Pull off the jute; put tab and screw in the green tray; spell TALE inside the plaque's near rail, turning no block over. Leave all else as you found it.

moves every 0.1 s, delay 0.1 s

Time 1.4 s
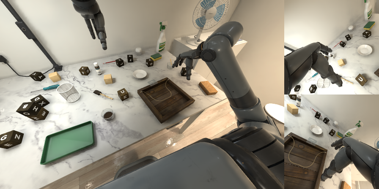C550 R554579359500600501466499594096t517487622i529606624m506607625r482607621e607591285 L460541358500600499534499406096t517513622i529394623m506393625r482393621e405520276 E480550

hold
R500497500 L500498500
R500492500e500492500 L500492500e500492500
R500484500e500484499 L500484500e500484500
R500478499e500479500 L500477499e500478500
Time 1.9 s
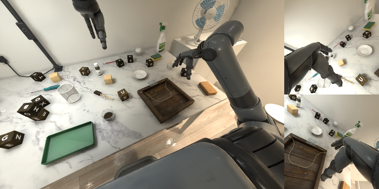C550 R554579359500600501466499594096t517487622i529606624m506607625r482607621e607590285 L460541358500600499534499406096t517513622i529394623m506393625r482393621e406519276 E480550

R500474499e500477503 L500474499e501477500
R500476500e500478502 L500476500e501478500
R500478500e500479501 L500479500e500479500
R500479500e500479500 L500479500e500479500
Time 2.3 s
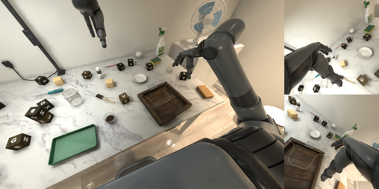C550 R554577359500600501466499594096t517487622i529606624m506607625r482607621e607590286 L460540358500600499534499406096t517513622i529394623m506393625r482393621e406519276 E480550

R500479500e500479500 L500479500e500479500
R500480500e500479499 L500480500e500480500
R500480500e500479499 L500480500e499480500
R500481500e500480498 L500481500e499480500
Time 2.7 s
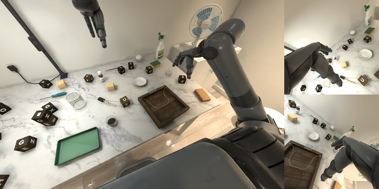C550 R554578360500600501466499594096t517487622i529606624m506607625r482607621e607590286 L460540358500600499534499406096t517513622i529394623m506393625r482393621e406519276 E480550

R500486499e500483496 L499486499e498482500
R500493499e500490497 L499493499e498490499
L500498500
hold
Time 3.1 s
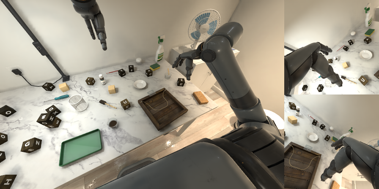C550 R554579359500600501466499594096t517487622i529606623m506607625r482607621e607591285 L460542358500600499534499406096t517513622i529394623m506393625r482393621e405520277 E480550

hold
hold
hold
B500500492
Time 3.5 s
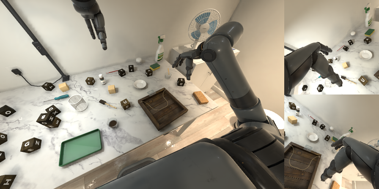C550 R554579359500600501466499594096t517487622i529606623m506607625r482607621e607591285 L460541358500600499534499406096t517513622i529394623m506393625r482393621e405520276 E480550

B500500476
B500500457
R503500500 L504499501 B500500444
L504499500 B500500440
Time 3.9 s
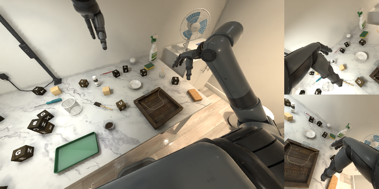C550 R554579359500600501466499594096t517487622i529606623m506607625r482607621e608590285 L460541358500600499534499406096t517513622i529394623m506393625r482393621e406520276 E480550

B500500445
B500500457
B500500475
L497500500
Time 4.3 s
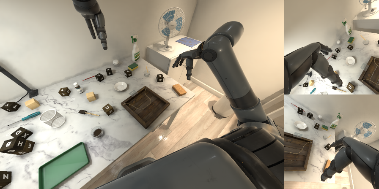C550 R554579359500600501466499594096t517487622i529606623m506607625r482607621e607591285 L460541358500600499534499406096t517513622i529394623m506393625r482393621e405520277 E480550

R497500500 L497500500
hold
hold
R501499500
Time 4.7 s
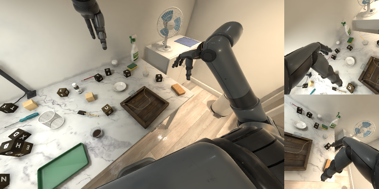C550 R554579359500600501466499594096t517487622i529606623m506607625r482607621e607591285 L460541358500600499534499406096t517513622i529394623m506393625r482393621e406520276 E480550

hold
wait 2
Rm500499500
Rm500488501r501494501
Rm500457489r503467498
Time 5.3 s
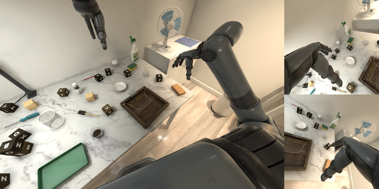C550 R554579359500600501466499594096t517487622i529606623m506606625r482607621e607590285 L460541358500600499534499406096t517513622i529394623m506393625r482393621e406520276 E480550

Ri500499500m500443465r505439475
Rm500458456r504447454
Rm500482468r501473453
Rr500494472
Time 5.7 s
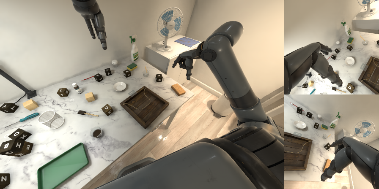C550 R554579359500600501466499594072t517487622i529605624m506546586r487542586e607590285 L460541358500600499534499406096t517513622i529394623m506393625r482393621e406520276 E480550

Rm500498493
Rr500500496
Rm500500497r500500498
L502501500500501498500
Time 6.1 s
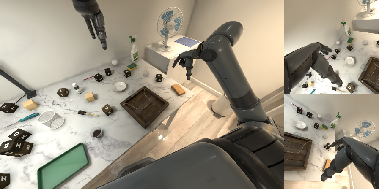C550 R554579359500600501466499594071t517487622i529605624m506544576r487540567e607590285 L460541358500600499534499406096t517513622i529394623m506393625r482393621e406520276 E480550

L507503500500501496500
L512505501500502493500
L518507501500503489500e497505500
L523508501500504486500e496506500
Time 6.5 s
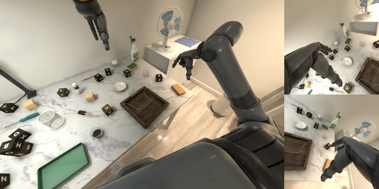C550 R554579359500600501466499594071t517487622i529605624m506544575r487540567e607590285 L463542358506600499532497405096t517513622i529394623m506393625r482393621e405521277 E480550

L528508500500504482500e496509501
L533507499500504478500e495513502
L536505498499503474500e494515502
L538500496498503471500e493516501
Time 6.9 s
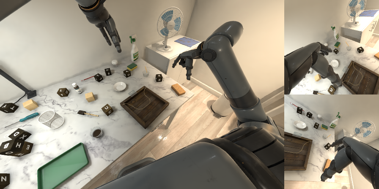C550 R554579359500600501466499594071t517487622i529605624m506544575r487540567e607590285 L476546358532595498525490404096t517513622i529394623m506393625r482393621e404525278 E480550

L539495495497501467500e493518501
L539488495495499463500e493520501
L535481496492498459500e492522500
L529473498490496456500e491525499
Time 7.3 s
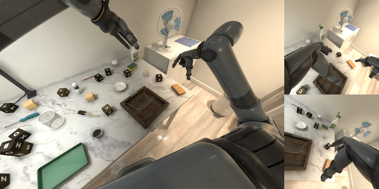C550 R554579359500600501466499594071t517487622i529605624m506544575r487540567e607590285 L497541356577564492513473405096t517513622i529394623m506393625r482393621e400534278 E480550

L519467502488493454500e492526499
L508463508485491451500e491527497
L494463515481488449500e493527497
L479466523478486448500e491528495
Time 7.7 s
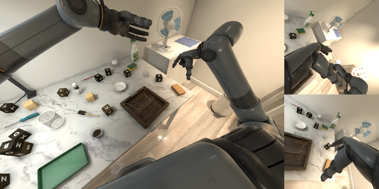C550 R554579359500600501466499594071t517487622i529605624m506544575r487540567e607590285 L505525358600498497496450413096t517513622i529394623m506393625r482393621e397545278 E480550

L467470529475484446500e493527494
L464473528469485444500
L473474522464490440500
L483478515461496439500
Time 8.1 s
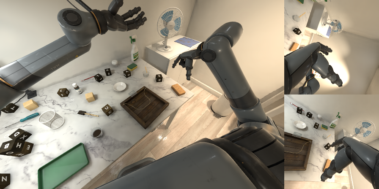C550 R554579359500600501466499594071t517487622i529605624m506544575r487540567e607591285 L491509371566432533463433436096t517513622i529394623m506393625r482393621e397555277 E480550

L490488511460500441500
L493499509459502442500e512510509
L495512507459502443500e512508509
L499522504459501445500e512509508
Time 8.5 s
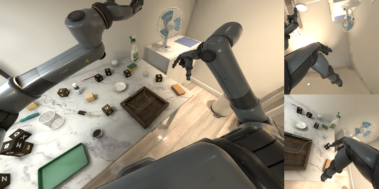C550 R554579359500600501466499594071t517487622i529605624m506544575r487540567e607591285 L484506378502437578412462472096t517513622i529394623m506393625r482393621e401559280 E480550

L504530500459500448500e511508507
L504538496460498451500e509508505
L493545494461493454500e503511500
L474552492461488457500e496514494
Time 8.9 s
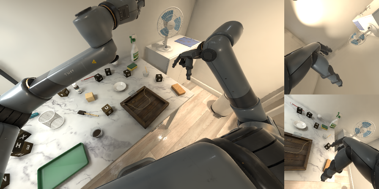C550 R554579359500600501466499594071t517487622i529605624m506544575r487540567e607590285 L484520379477495597404515478096t517513622i529394623m506393625r482393621e404562282 E480550

L460557489463482460500e488517487
L454558484466478464500e484515483
L457555479469477468500e484513482
L463551475471476471500e486513483
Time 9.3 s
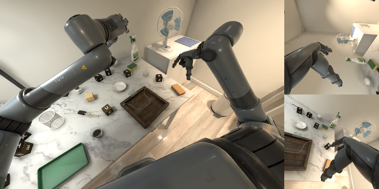C550 R554579359500600501466499594071t517487622i529605624m506544575r487540567e607591285 L467550371474567569439544434096t517513622i529394623m506393625r482393621e398571275 E480550

L468546473474476475500e487510484
L472540472477477480500e489509485
L475535471479479484500e491508486
L479530472482480487500e492507487
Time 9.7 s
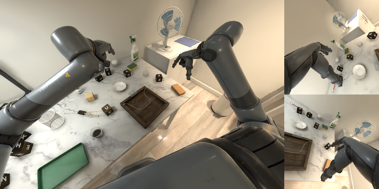C550 R554579359500600501466499594071t517487622i529605624m506544575r487540567e607590285 L454571358487594531481528406096t517513622i529394623m506393625r482393621e393576268 E480550

L482524475485482490500e493505489
L485519478488485492500e494504490
L488516481490487494500e495503492
L491512485492490496500e497502495
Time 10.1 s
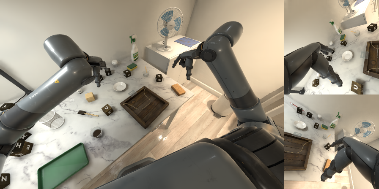C550 R554579359500600501466499594071t517487622i529605624m506544575r487540567e607591285 L447581346497600508509508401096t517513622i529394623m506393625r482393621e390578263 E480550

L493507489494493497500e499502497
L496504494496496498500e499500498
hold
hold
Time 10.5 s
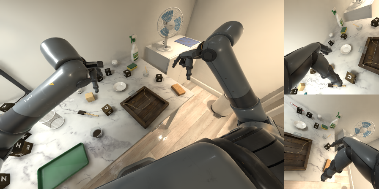C550 R554579359500600501466499594071t517487622i529605624m506544575r487540567e607591285 L444584342501600500518500402096t517513622i529394623m506393625r482393621e390578262 E480550

R495506500500497500500t500502500i499496501 L505508500500500499500t500499500i500501500m500502500r500502500
R489514500500494500500t500507502i499488502 L510519501501501497500t500493502i499507501m500507500r501507500
R479528500500488500500t500512502i499484499 L519536503501502495500t500489501i499512501m500512500r501512500
R469541500500482500500t500513501i499487495 L526550503502502492500t500485501i499514501m500512500r501512500
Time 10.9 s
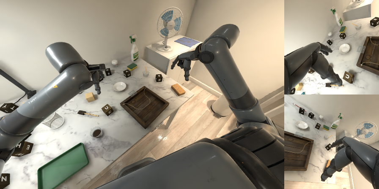C550 R551583360500600501460499592062t517491623i528596625m506544575r487540567e606593284 L447590343503600501518500402093t517509623i529399624m506398625r482398621e391583260 E480550

R463548500500479500500i499489489 L530557504502502490500t500488500i499512500m500512500r501512500
R462549501500478501500i499489486 L529555504502502491500t500488500i499511500m500512500r501512500
R462550500500477501500t500503495i499489490 L522542502502502493500t500488500i499511500m500512500r501512500
R462550500500478501500t500508490i499490496 L514526501501501496500t500488500i499512500m500512500r501512500
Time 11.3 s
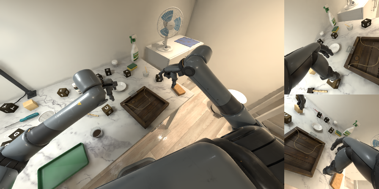C550 R535604360500600500433500574042t517503624i527578611m506544575r487540567e603598283 L461613344516599502515500401060t517492624i527416625m506414625r484415621e396595255 E480550

R462549500500479500500t500512485i499490499 L506511500501500498500t500494500i499506500r501507500
R464548501500479500500t500510488i499495500 L502504500t500492499i500504499m500502499r500505500
R471543501500483501500t500510493i500495499 Lt500501500i500503500m500502500
R480538500501488501500t500510498i500497500 Lt500497500m500504500r500503500
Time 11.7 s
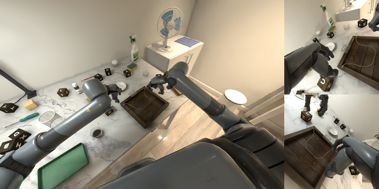C550 R519625360501600499413501550023t517516609i526568609m506544575r487540567e598601287 L463618344519598503514500401041t517481623i526425624m506423624r485424621e397597254 E480550

R490531500501494501500t500506500i500499500 L500499500t500489498i499507499
R497525500t501504499i500495498m500500498r500500499 Lt500499500i500501500m500501500
R499517499t500499500i500499500m500500499r500500501 Lt500493499i500504499m500502499
R500510500500500500500t500503500i500501501m500500501r500500501 Lt500504501i500497500m500500501
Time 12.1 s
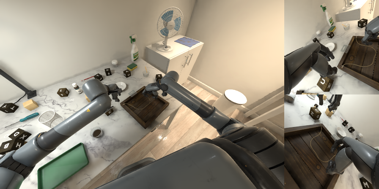C550 R515638360500600500410500543013t518525607i525563608m506544574r487540566e595604286 L463618344519598503514501401032t517477623i526429624m506427624r485427621e397597254 E480550

R500505500t500505499i500497499m500500501r500500499 Lm500500501
Rt501512496i499490495m500500497r500500497 Li500497501
Rt500501500i500501500m500499500r500500499
Rm500500501r500500501
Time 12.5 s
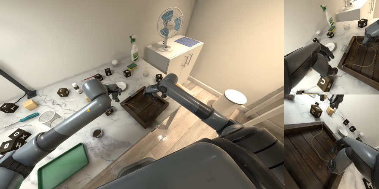C550 R515640360500600500410500543002t518532605i525558606m506544573r487540565e595604286 L463618344519598503514500401036t517479624i526427625m506427625r485427621e397597254 E480550

Rt499497502i500505503
R501503500r500500501
R501508500t500501500
R501517500
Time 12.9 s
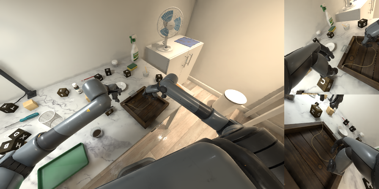C550 R515641360500600500410500543008t517529608i525563609m506544575r487540566e595605285 L463618344519598503514501401036t517479624i526427625m506427625r485427621e397597254 E480550

R501522500
R500518500
R500511500501499500500
R500505500
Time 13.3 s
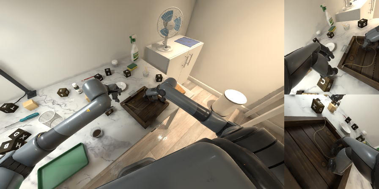C550 R515649360500600500410500543008t517530607i525563609m506544575r487540567e594606284 L463618344519598503514500401036t517479624i526427625m506427625r485427621e397597254 E480550

R500502500500500500500
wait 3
Rt500500501
hold
hold
R501501500
hold
hold
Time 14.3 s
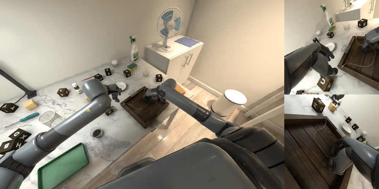C550 R515649361500600500409500542007t517530608i525563609m506544575r487540567e594606284 L463618344519598503514501401036t517479624i526427625m506427625r485427621e397597255 E480550

hold
Rt499499501
R500502500
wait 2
Rt500504500i500495500
hold
R501501500i499495500
Rt500502500i500495500
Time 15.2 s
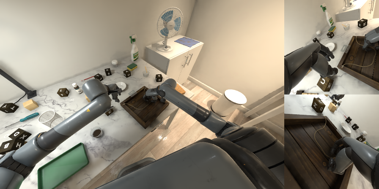C550 R515649361500600500409500542002t517533607i525559609m506544575r487540567e594606284 L463618344519598503514501401036t517479624i526427625m506427625r485427621e397597255 E480550

Rt500502500i500495500
R500502500t500502500i500495500
Rt500503500i500496500
R500501500t500503501
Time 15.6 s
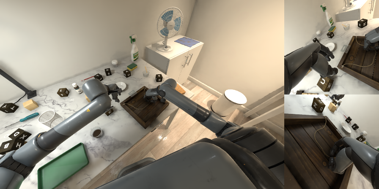C550 R515649361500600500409500542000t517535607i524553608m506544575r487540567e594606284 L463618344519598503514501401036t517479624i526427625m506427625r485427621e397597255 E480550

Rt500503501
Rt500504501i500496500
R500502500
Rt500504500i500496499
R500502500t500501499i500498499
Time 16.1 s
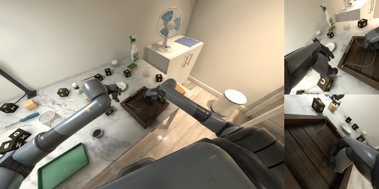C550 R515649361500600500409500542000t518538608i524550609m506544575r487540566e594606284 L463618344519598503514501401036t517479624i526427625m506427625r485427621e397597255 E480550

Rt501504498i500496497m500500498r500500498
Rt501505497i500495496m500500497r500500497
R500501500m500500497r500500497
Rm500500497r500500497
Rm500500497r500500497
Rm500500497r500500497
